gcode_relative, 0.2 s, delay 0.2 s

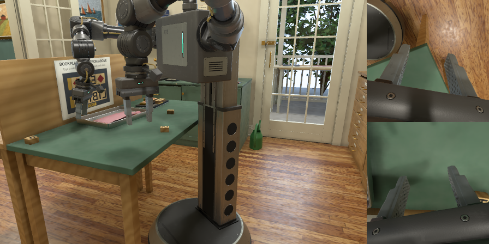R 504 -201 96, 16 -11 -98, 55 84 0, 55. L 430 320 183, 0 0 -100, 100 1 0, 51. Base. Camera 694 1008 384, -49 -82 -28, -86 52 -1

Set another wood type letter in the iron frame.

T1 G91 G1 X30.4 Y1.2 Z-3.9 A-0.8 B-1.7 C-4.8 S55.3
